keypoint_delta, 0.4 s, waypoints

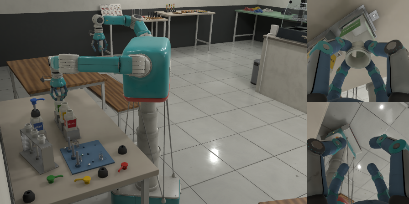R -378 528 2192, 1 100 0, 96 -1 28, 49, tips 0 -31 123, 31 0 123, 0 31 123, -31 0 123. L -526 679 1631, 1 100 0, -67 1 74, 29, tips 0 22 123, 21 0 123, 0 -21 123, -21 0 123. Base. Camera 825, 1 39 92, 100 -2 0

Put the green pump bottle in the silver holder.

R500500499503500503495500500t500500500i499500500m500499500r501500500 L499494499495501508506501494t500505500i506500500m500494500r495500500 B500500501
